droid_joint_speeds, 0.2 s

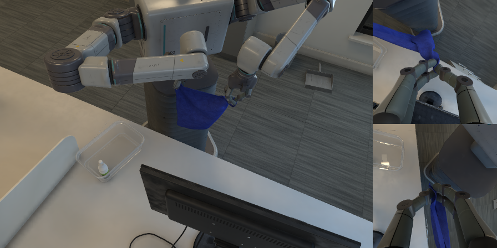R joints 113 39 -95 124 -60 94 128, 269 -93 315, -32 -8 -95, -68 71 17, 0, tips 0 -7 146, 12 4 147, -12 4 148. L joints 140 28 -126 103 -48 76 126, 424 63 336, -15 -1 -99, 33 94 -6, 0, tips 0 7 146, 12 -5 148, -12 0 146. Torso joints 246. Camera 1004 -353 1080, -56 23 -79, 33 94 4

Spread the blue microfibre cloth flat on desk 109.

[0.00, 0.00, 0.00, 0.00, 0.00, 0.00, 0.00, 1.00, 0.000, 0.000, 0.000, 0.000, 0.000, 0.000, 0.000, 0.000, 0.000, -0.29, 0.12, 0.38, -0.02, -0.27, 0.21, -1.67, 1.00, 0.000, 0.000, 0.000, 0.000, 0.000, 0.000, 0.000, 0.000, 0.000, 0.000]
